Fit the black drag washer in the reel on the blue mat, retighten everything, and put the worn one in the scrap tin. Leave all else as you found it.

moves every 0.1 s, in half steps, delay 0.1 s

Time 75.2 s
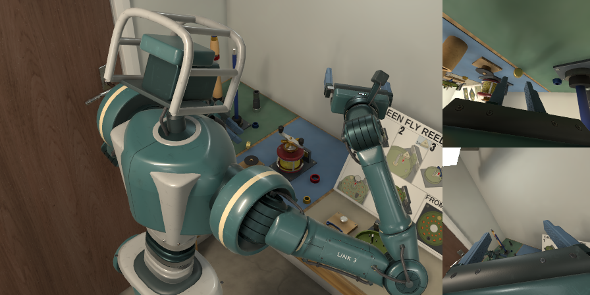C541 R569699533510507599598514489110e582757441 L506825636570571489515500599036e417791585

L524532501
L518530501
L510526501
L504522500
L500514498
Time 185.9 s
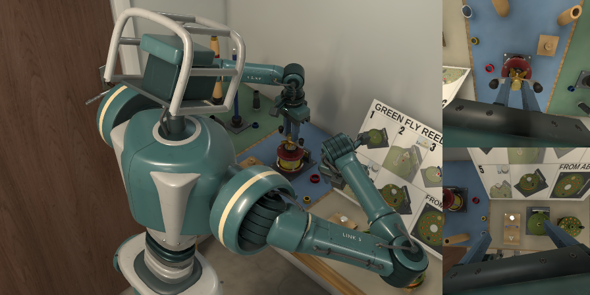C541 R573790536525592532583497444110e584757449 L544805610500600500453500588023e469744614

hold
hold
L500500502500502500510
L500500502500502500508
hold
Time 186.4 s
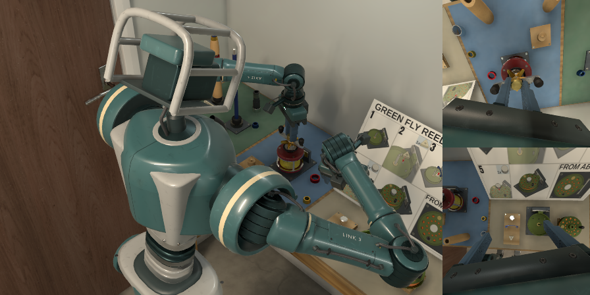C541 R573790536525592532583497444110e584757449 L544805610500600500470500595023e469743614

L500500498
L500496498
L500474500
L498450500500496498500
L486440501504476496500
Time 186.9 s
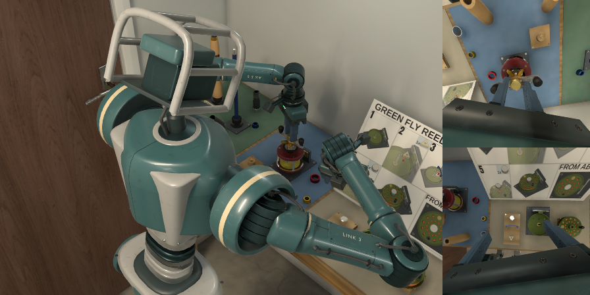C541 R573790536525592532583497444110e584757449 L543803610500600500471500596030e469743614

L472442502506454492540
L458462504507434488540
L450480505507422484540
L448490505507418482540
L448490505505416480540
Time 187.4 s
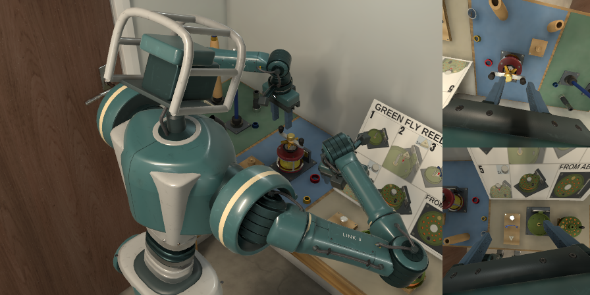C541 R573790536525592532583497444110e584757449 L535791610508599507432501573049e457738619

L448492503501416478540
L448492503499416476540
L448490505497418474534
L446490505496418472500
L448490505494420472500
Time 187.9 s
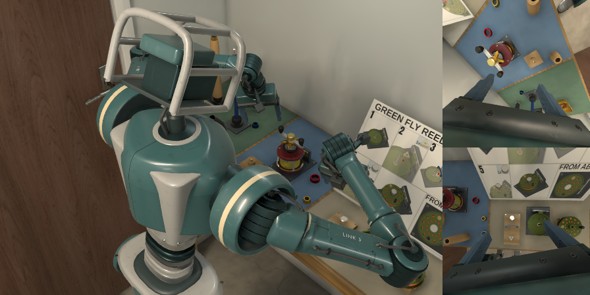C541 R573790536524592532583497444110e584757449 L521788611520596519402520505094e437739621

L450490503492424471500
L460492502493440476500
L472494502495458482500
L486498501497478490500
hold
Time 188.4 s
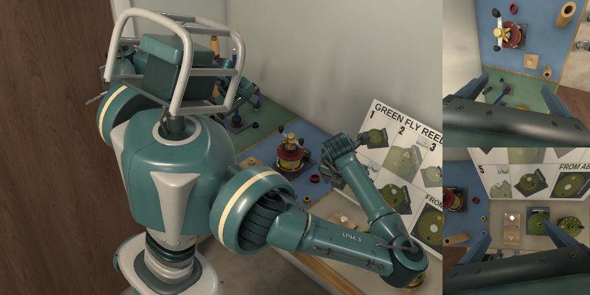C541 R573790536525592532583497444110e584757449 L509786612529592528424540448110e421739619

hold
hold
hold
L500502500
hold
hold
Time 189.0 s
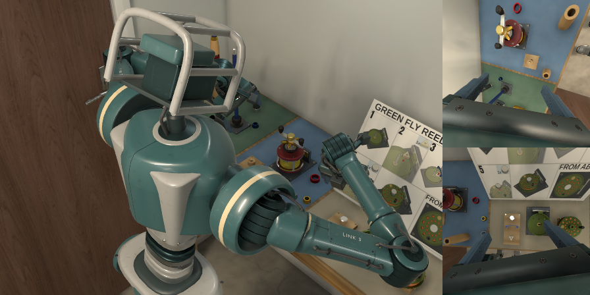C541 R573790536525592532583497444110e584757449 L509786612530591528426540446110e421739619

hold
hold
hold
hold
hold
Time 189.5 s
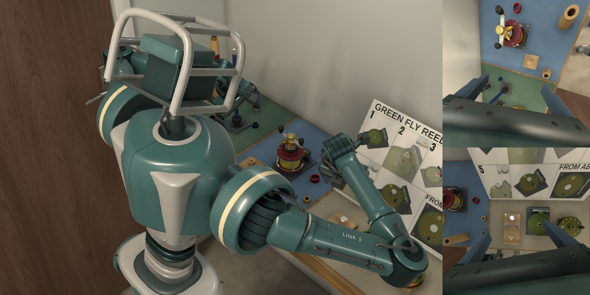C541 R573790536525592532583497444110e584757449 L509786612530591528426540446110e421739619

hold
hold
hold
hold
hold
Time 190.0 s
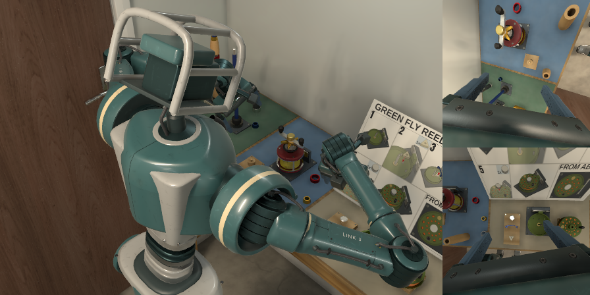C541 R573790536525592532583497444110e584757449 L509786612530591528426540446110e421739619

done
